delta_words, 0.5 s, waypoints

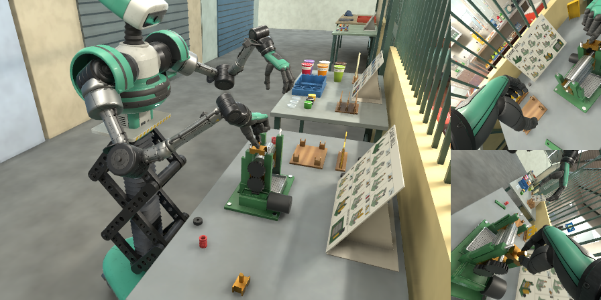R 105 467 998, 37 92 9, 36 -23 90, 1, tips 16 35 124, 17 57 126, 6 45 63, -10 43 56, -22 42 51. L 197 371 1292, 0 100 -1, -76 0 65, 62, tips 15 -8 124, 21 -85 126, 4 -86 125, -13 -86 121, -27 -88 109. Base. Camera 706, 0 44 90, 100 1 0

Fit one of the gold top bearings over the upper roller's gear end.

R right 4 down 6 away 9 tipnear 8 tipleft 3 close 1t501515495i502485494m500500500r500499500l501499500 L right 0 close 1t500500500i500500500m500500500r500500500l500501500 B500500500
